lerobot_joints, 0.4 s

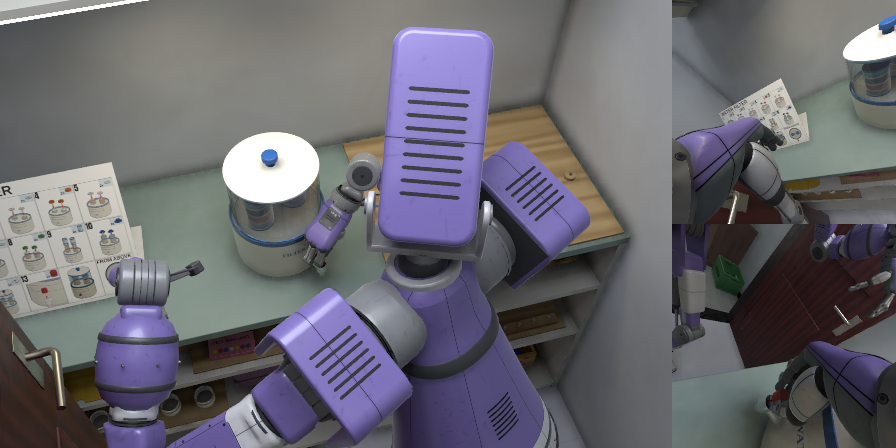R joints 36 36 -28 105 74 -76 -72, 406 -105 84, 21 10 -97, -18 98 7, 13, tips 15 33 123, 23 59 125, 6 62 124, -10 43 55. L joints 42 55 -8 131 52 -96 33, 427 266 280, 0 1 -100, -100 10 0, 96, tips 15 13 123, 21 -106 124, 4 -106 125, -13 -107 122. Torso joints 496. Base. Camera -299 445 1307, 48 -40 -78, -67 -74 -3
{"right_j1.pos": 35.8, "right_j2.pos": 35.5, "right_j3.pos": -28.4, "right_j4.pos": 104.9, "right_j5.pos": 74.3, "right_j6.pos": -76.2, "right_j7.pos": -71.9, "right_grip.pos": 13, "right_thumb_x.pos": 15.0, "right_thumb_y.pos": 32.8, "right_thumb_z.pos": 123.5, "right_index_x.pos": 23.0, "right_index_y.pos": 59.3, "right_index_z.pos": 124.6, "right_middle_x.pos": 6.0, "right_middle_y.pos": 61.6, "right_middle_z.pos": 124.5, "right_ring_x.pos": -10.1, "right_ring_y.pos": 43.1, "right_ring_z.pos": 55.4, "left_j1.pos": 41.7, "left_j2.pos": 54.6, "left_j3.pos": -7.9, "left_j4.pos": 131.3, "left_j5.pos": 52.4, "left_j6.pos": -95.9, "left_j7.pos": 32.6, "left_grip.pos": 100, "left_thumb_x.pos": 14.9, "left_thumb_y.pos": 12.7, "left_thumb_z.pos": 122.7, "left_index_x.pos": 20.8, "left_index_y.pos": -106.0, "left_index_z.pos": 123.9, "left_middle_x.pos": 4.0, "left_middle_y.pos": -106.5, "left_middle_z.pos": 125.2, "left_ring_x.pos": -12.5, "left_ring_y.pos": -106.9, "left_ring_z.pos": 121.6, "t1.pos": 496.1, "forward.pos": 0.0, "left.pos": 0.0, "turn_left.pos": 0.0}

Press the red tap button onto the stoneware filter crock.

{"right_j1.pos": 35.4, "right_j2.pos": 35.4, "right_j3.pos": -28.5, "right_j4.pos": 104.3, "right_j5.pos": 74.0, "right_j6.pos": -75.6, "right_j7.pos": -72.7, "right_grip.pos": 0, "right_thumb_x.pos": 16.6, "right_thumb_y.pos": 56.4, "right_thumb_z.pos": 114.2, "right_index_x.pos": 21.6, "right_index_y.pos": 48.9, "right_index_z.pos": 120.7, "right_middle_x.pos": 5.4, "right_middle_y.pos": 46.3, "right_middle_z.pos": 117.0, "right_ring_x.pos": -10.0, "right_ring_y.pos": 43.2, "right_ring_z.pos": 55.3, "left_j1.pos": 41.7, "left_j2.pos": 54.7, "left_j3.pos": -7.8, "left_j4.pos": 131.3, "left_j5.pos": 52.4, "left_j6.pos": -95.9, "left_j7.pos": 32.6, "left_grip.pos": 100, "left_thumb_x.pos": 14.9, "left_thumb_y.pos": 12.6, "left_thumb_z.pos": 122.7, "left_index_x.pos": 20.8, "left_index_y.pos": -105.9, "left_index_z.pos": 123.9, "left_middle_x.pos": 4.0, "left_middle_y.pos": -106.2, "left_middle_z.pos": 125.3, "left_ring_x.pos": -12.6, "left_ring_y.pos": -106.9, "left_ring_z.pos": 121.5, "t1.pos": 496.1, "forward.pos": -0.1, "left.pos": 0.1, "turn_left.pos": 0.0}
